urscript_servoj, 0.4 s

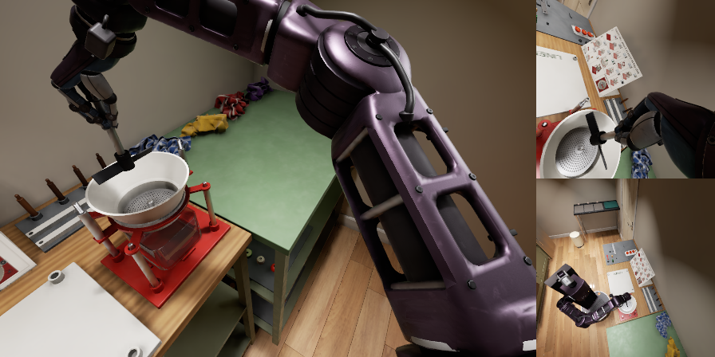R joints 115 4 -84 62 114 -71 -17, 518 139 353, 9 -3 -100, 23 97 -1, 0, tips 12 30 104, 19 36 103, 6 48 106, -9 36 47, -18 35 43. Torso joints 660. Base. Head -14 41. Camera 133 -21 530, 73 -18 -66, -24 -97 0
servoj([2.0043, 0.0743, -1.4715, 1.0804, 1.9834, -1.2399, -0.2915])
rq_move(255)
set_thumb([0.012, 0.030, 0.104])
set_index([0.019, 0.036, 0.103])
set_middle([0.006, 0.048, 0.106])
set_ring([-0.009, 0.036, 0.047])
set_little([-0.018, 0.035, 0.043])
set_torso([0.660])
set_base([0.000, 0.000, 0.0000])
set_head([-0.2437, 0.7152])

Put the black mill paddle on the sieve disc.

servoj([1.8812, 0.1159, -1.5063, 1.1736, 1.9287, -1.1457, -0.3953])
set_thumb([0.014, 0.045, 0.099])
set_index([0.018, 0.036, 0.102])
set_middle([0.004, 0.035, 0.099])
set_ring([-0.008, 0.035, 0.047])
set_little([-0.018, 0.035, 0.042])
